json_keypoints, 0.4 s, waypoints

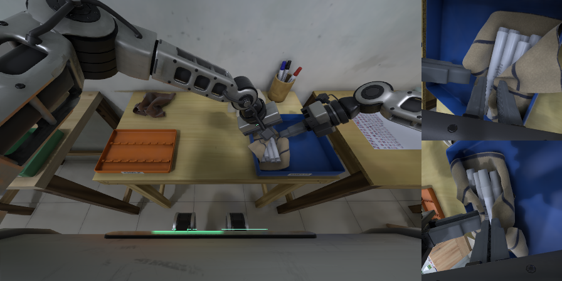R 387 -246 65, 0 69 -72, 0 -72 -69, 2. L 387 -195 58, 0 -59 -81, 0 81 -59, 16. Base. Head 0 56. Camera 111 0 440, 56 0 -83, 0 -100 0
{"right": {"points": [386.1, -329.1, 151.1, 386.7, -238.0, 72.2, 386.6, -253.5, 57.2]}, "left": {"points": [388.0, -125.0, 154.9, 387.4, -180.9, 47.2, 387.4, -210.0, 68.3]}, "base": [0.0, 0.0, 0.000], "head": [-0.001, 0.980]}

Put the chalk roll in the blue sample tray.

{"right": {"points": [386.3, -329.3, 151.3, 386.9, -237.6, 73.0, 386.8, -254.2, 56.9]}, "left": {"points": [388.2, -117.0, 173.7, 387.6, -172.7, 65.9, 387.6, -202.2, 87.3]}, "head": [-0.003, 0.978]}
